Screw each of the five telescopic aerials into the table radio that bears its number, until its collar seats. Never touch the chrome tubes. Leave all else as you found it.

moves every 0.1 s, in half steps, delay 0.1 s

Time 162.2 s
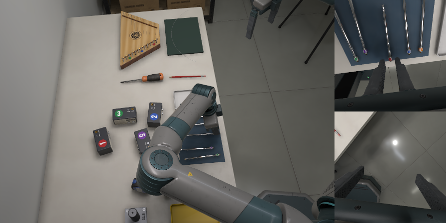C559 R589732487500600500577500564128e665683453 L538773387527596501493501600024e486682312

R504496501 L501504498501500498500
hold
hold
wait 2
R501496496 L501496496
hold
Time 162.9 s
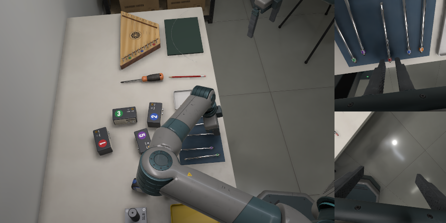C559 R590732487500600500577500564128e665683453 L538774387528596502493500600024e486682312

R501496496
R501496496
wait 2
L501510498500502500500
L501522498500504500500
L502530497
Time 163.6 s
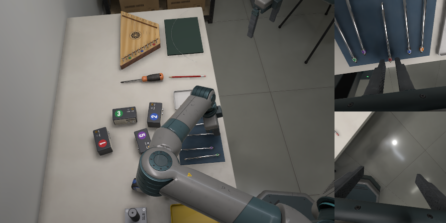C559 R590732487500600500577500564128e665683453 L538774387527596502493500600024e486682312

L504532498500504500500
L504526498
L504520498
hold
hold
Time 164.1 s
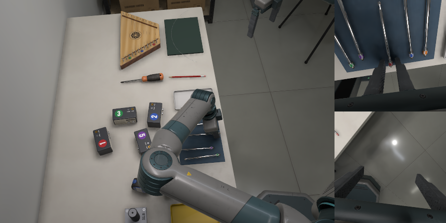C559 R590732487500600500577500564128e666683453 L539780387528596501496500600024e486686313

hold
L501500498500500500476
hold
hold
hold
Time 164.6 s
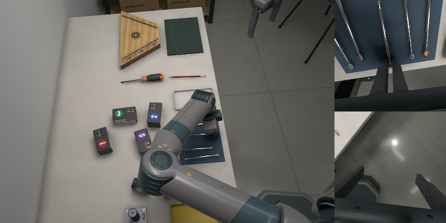C559 R590732487500600500577500564128e666683453 L539781387528596501496500600010e486687314

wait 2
L499460497501500506500
L491424496500500514500e509436501
L457396496499498531500e516404501
L420396494497496544500e522392500
L379422491497496555500e523408501
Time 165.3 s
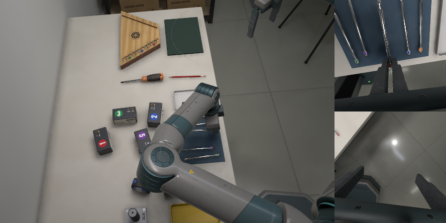C559 R590732487500600500577500564128e666683453 L535770386518598501495500600010e487679313

L350452491496494560500e522426503
L335474491496494564500
L328482491494494566500
L326484490494494566500
L326484490494494566500e511496519
